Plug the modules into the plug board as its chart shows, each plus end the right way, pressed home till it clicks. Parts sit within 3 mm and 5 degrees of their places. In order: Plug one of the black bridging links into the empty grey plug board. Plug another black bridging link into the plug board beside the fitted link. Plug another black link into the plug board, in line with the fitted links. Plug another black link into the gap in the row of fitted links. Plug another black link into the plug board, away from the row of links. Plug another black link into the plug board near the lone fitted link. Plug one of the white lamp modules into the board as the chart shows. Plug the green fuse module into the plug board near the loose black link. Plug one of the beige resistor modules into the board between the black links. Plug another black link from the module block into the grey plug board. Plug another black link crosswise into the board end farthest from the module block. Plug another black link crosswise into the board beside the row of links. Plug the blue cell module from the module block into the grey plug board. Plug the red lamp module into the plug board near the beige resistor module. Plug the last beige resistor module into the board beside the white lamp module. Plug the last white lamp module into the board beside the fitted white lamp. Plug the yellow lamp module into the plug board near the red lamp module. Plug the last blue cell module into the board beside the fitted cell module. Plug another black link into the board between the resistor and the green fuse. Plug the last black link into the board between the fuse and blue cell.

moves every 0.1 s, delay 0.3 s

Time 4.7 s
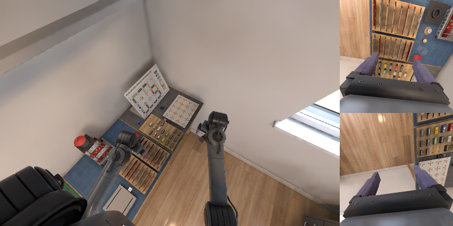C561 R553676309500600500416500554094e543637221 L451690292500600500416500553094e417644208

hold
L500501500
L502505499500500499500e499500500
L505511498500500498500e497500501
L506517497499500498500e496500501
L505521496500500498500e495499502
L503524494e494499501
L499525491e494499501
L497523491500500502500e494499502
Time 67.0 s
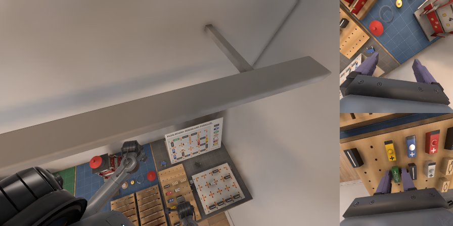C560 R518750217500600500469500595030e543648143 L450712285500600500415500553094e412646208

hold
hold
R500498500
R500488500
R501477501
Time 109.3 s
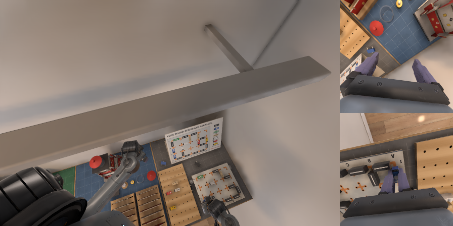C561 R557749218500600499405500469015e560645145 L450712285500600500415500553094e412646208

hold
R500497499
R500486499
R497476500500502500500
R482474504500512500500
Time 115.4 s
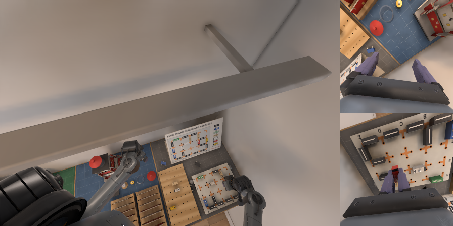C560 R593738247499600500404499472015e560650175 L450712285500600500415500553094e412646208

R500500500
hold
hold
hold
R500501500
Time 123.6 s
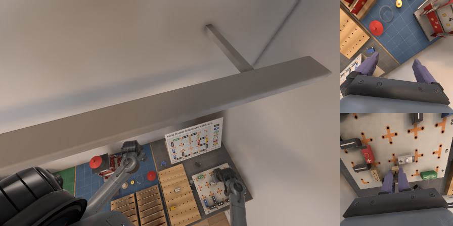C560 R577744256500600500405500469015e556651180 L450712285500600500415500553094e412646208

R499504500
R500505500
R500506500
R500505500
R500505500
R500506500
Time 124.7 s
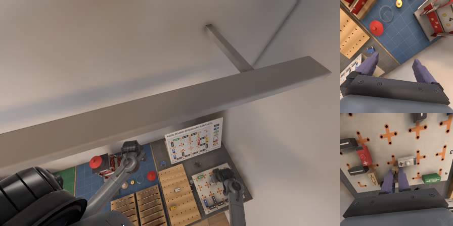C561 R576748256500600500405500469015e557650182 L450712285500600500415500553094e412646208

hold
R500504500500500500510
R500502500500500500515
R500501500
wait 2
R500498500
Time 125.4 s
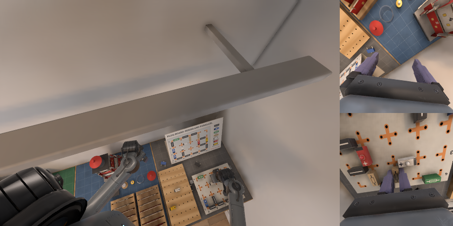C561 R576749256500600500405500469026e557651181 L450712285500600500415500553094e412646208

R499487500
R496476499500502500500
R480474494500512500500
R462478489500523500500
R451488485499531500500
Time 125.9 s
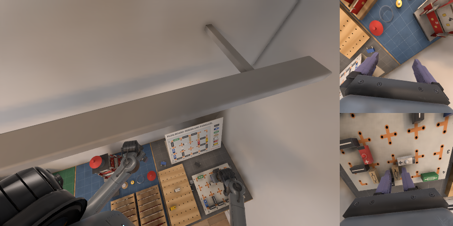C560 R576743256500600500405500470030e555651179 L450711285500600500415500553094e412646208

R451496485499534500500
R453500486500535500500
R455500486500535500500
R456500487500534500500
R456500487500534500500
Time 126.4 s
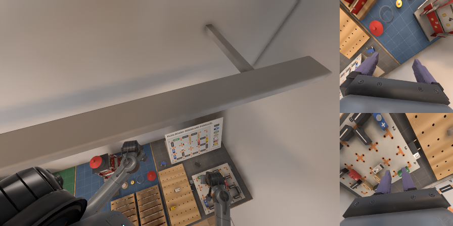C560 R552737249500600500403500525030e539653165 L450712285500600500415500553094e412646209

R455501486500534500500
R454501486500534500500
R451501486500533500500
R452502486500530500500
R464508489500521500500
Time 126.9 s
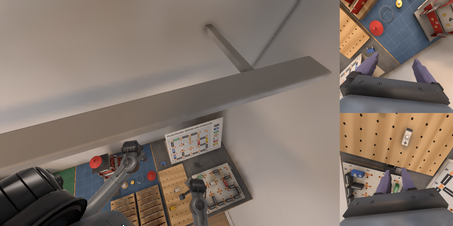C560 R530737242500600500434500575030e532653158 L450712285500600500415500553094e412646209

R479513494500511500500
R491510497500505500500
hold
hold
hold
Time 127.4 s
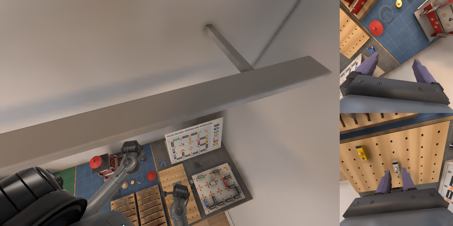C561 R511741237500600500469500595030e526652156 L450712285500600500415500553094e412646209

R501509500
R500518500
R500520500
R500517501500500500470
R500510501
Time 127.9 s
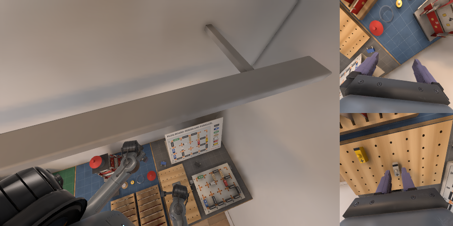C560 R511744236500600500470500595030e524652156 L450712285500600500415500553094e412646208

hold
R500500500
hold
hold
R500498500
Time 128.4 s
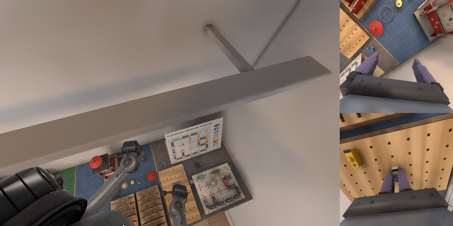C560 R511750237500600500470500595015e522652159 L450712285500600500415500553094e412646208

R500489500
R502477500500498500500
R511467500500492500500
R522465499500486500500
R533476500500478500500
R539490501500471500500
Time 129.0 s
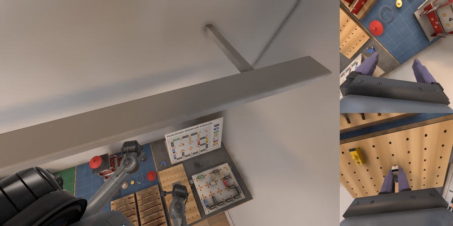C560 R512743237500600500467500594015e526652155 L450712285500600500415500553094e412646208

R540497501500468500500
R538499500500468500500
R536500500499468500500
R535500501500468500500
R535500501500468500500
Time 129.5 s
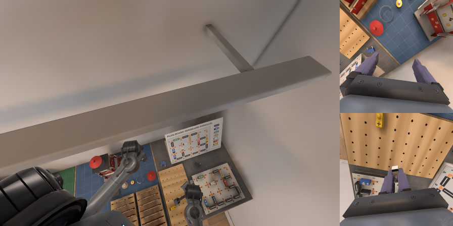C560 R528734237500600500431500572015e532651151 L450712285500600500415500553094e412646208

R536500500500468500500
R538500501500468500500
R539502501500469500500
R539509500500470500500
R536517500500474500500
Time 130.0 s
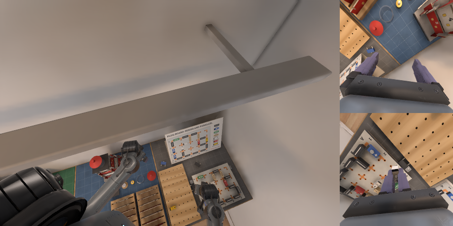C561 R550734237500600500401500512015e536652154 L450712285500600500415500553094e412646208

R522522500500485500500
R508522501500495500500
R500514500
hold
hold
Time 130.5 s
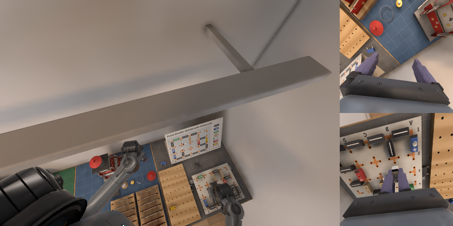C560 R567742237499600499405499469015e547652160 L450712285500600500415500553094e412646208

R500500500
hold
R500501500
R499503500
R499504500
R500505500
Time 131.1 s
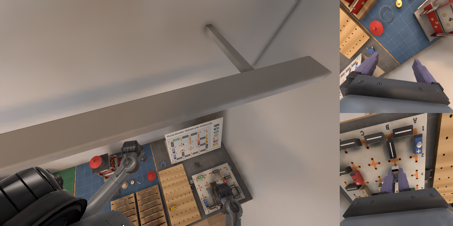C560 R567744237500600500405500470015e548652160 L450712285500600500415500553094e412646208

R500505500
R500506500
R500506500
R500505500
R500505500
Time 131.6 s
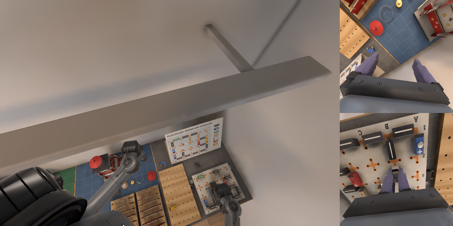C560 R567747237500600500405500470015e548652161 L450712285500600500415500553094e412646208

R500507500
R499508500
R500507500501500499500
hold
R500507500500500500500
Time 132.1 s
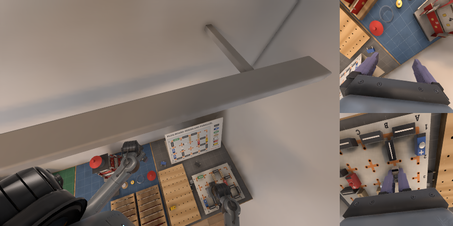C561 R567749237500600499405499469015e549652162 L450712285500600500415500553094e412646208

hold
R500507500500500500510
R500505500
R500503500500500500515
R500501500
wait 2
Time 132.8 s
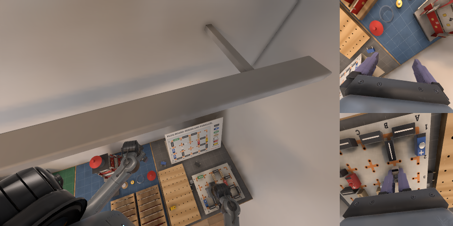C561 R567748237500600500405500469015e549652161 L450712285500600500415500553094e412646209

hold
R500492500
R499479500
R487474495500507500500
R469476488500519500500
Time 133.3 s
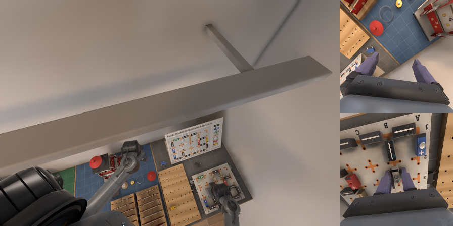C560 R567748237500600500405500469030e549652161 L450711285500600500415500553094e412646209

R455484482500528500500
R452493481500533500500
R454499481500535500500
R456501482500534500500
R457501483500534500500
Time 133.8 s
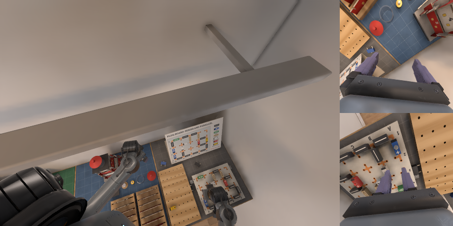C560 R552737232500600500400500500030e537650148 L450712285500600500415500553094e412646208

R458500483500534500500
R457500482500534500500e496495488
R456500482500534500500e495496491
R454501482500533500500e490497494
R452502482500532500500e484498497
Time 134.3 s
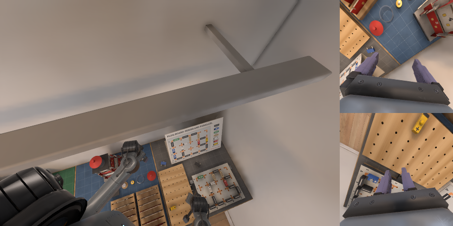C560 R529737222500600500421500562030e532647138 L450712285500600500415500553094e412646209

R460506484500525500500e481498499
R474512489500515500500e481498501
R488511495500507500500e487499502
R495505498
R499501500
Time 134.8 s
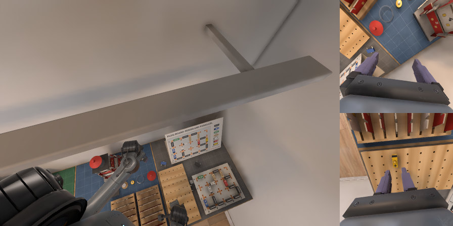C560 R505739213500600500465500594030e524645137 L450711285500600500415500553094e412646209

R500500500500500500500
hold
hold
R500506500
R500515500
R500519500
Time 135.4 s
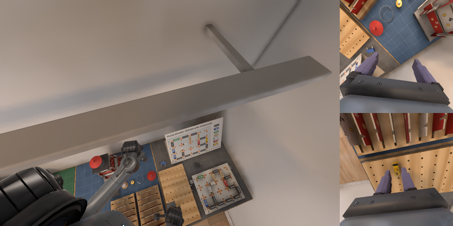C560 R503741212500600500469500595030e523645137 L450712285500600500415500553094e412646209

R500519501500500500470
R501513501
R500505500
hold
hold
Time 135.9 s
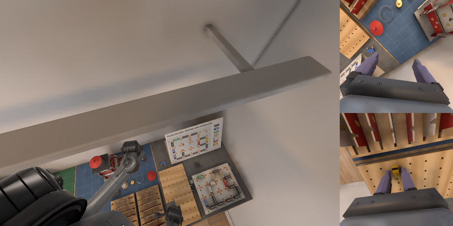C560 R503749212500600500469500595030e519646140 L450712285500600500415500553094e412646209

hold
hold
R500492500
R500480500
R509469503500497500500
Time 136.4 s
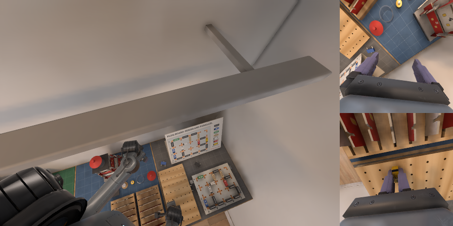C560 R503750212500600500469500595015e519646140 L450712285500600500415500553094e412646208

R523463508500493500500
R539471514500487500500
R550486519499482500500
R556497522499479500500
R558499523500476500500
